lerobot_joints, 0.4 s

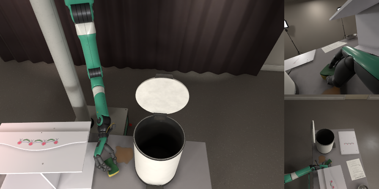R joints 70 -2 80 -43 -17 103, 286 -585 33, 57 -52 -63, -57 -81 15, 33, tips 22 27 154, 30 76 155, 5 83 156. Camera 514 -1057 1164, -6 68 -73, 100 9 0
{"j1.pos": 69.8, "j2.pos": -1.7, "j3.pos": 80.0, "j4.pos": -42.8, "j5.pos": -17.4, "j6.pos": 103.5, "grip.pos": 27, "thumb_x.pos": 22.0, "thumb_y.pos": 26.7, "thumb_z.pos": 153.6, "index_x.pos": 30.3, "index_y.pos": 76.4, "index_z.pos": 154.9, "middle_x.pos": 5.0, "middle_y.pos": 83.2, "middle_z.pos": 156.4}

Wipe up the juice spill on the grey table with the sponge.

{"j1.pos": 64.0, "j2.pos": -4.9, "j3.pos": 82.1, "j4.pos": -47.2, "j5.pos": -16.7, "j6.pos": 108.9, "grip.pos": 15, "thumb_x.pos": 21.9, "thumb_y.pos": 32.7, "thumb_z.pos": 152.7, "index_x.pos": 30.1, "index_y.pos": 74.3, "index_z.pos": 154.2, "middle_x.pos": 5.4, "middle_y.pos": 76.2, "middle_z.pos": 154.1}
